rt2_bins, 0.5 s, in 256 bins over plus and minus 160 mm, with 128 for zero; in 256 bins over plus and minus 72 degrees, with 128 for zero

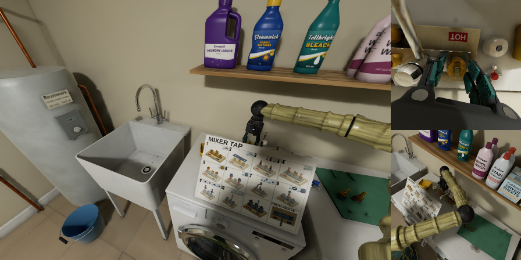R 749 -412 941, 0 0 -100, 65 76 0, 50. Base. Camera 139 -11 1477, 83 -9 -56, -11 -99 0

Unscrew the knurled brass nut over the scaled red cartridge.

0 128 128 128 128 127 31 141 128 128 128
